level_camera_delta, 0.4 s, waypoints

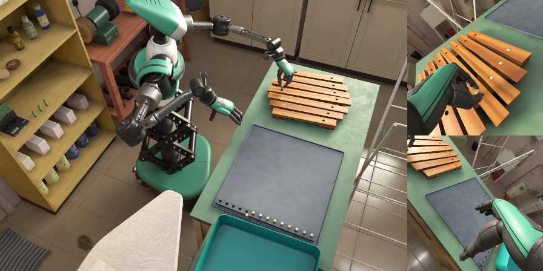R 22 1178 1056, 0 100 0, 100 0 -5, 96, tips 15 -12 123, 21 106 124, 4 106 125, -12 107 122, -28 104 102. L 338 1383 1464, -13 98 -16, -80 0 61, 1, tips 15 -36 124, 16 -59 125, 6 -44 71, -10 -40 63, -21 -40 56. Base. Camera 1449, -5 77 63, 100 6 0

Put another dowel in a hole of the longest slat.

R501499500t500500500i500500500m500500500r500500500l500500500 L500512500500500500499t500497499i500503499m500500500r500500501l500500501 B500500500
